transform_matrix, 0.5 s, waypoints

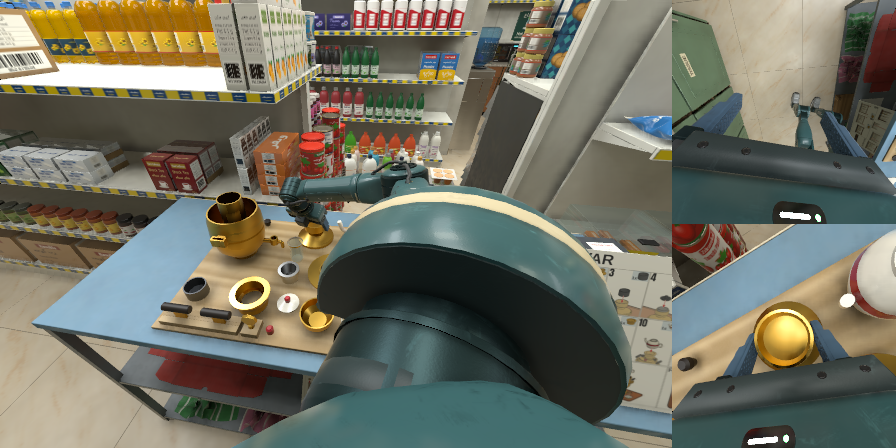R 433 -639 869, 2 -50 -87, -100 -5 0, 71. L 452 369 1133, 0 0 -100, 0 -100 0, 110. Base. Head -63 38. Camera 69 -77 1389, 36 -70 -62, -89 -46 0
right matrix: 0.040 -0.999 0.022 0.433 -0.866 -0.045 -0.498 -0.639 0.499 0.001 -0.867 0.869; gripper: 0.071
left matrix: 1.000 0.001 0.000 0.452 0.001 -1.000 0.000 0.369 0.000 0.000 -1.000 1.133; gripper: 0.110
base: 0.000 0.000 0.000
head: -1.098 0.663

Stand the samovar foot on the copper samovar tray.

right matrix: 0.006 -1.000 0.009 0.418 -0.865 -0.010 -0.502 -0.646 0.502 -0.004 -0.865 0.992; gripper: 0.061
left matrix: 1.000 0.001 0.000 0.452 0.001 -1.000 0.000 0.370 0.000 0.000 -1.000 1.133
head: -1.096 0.663
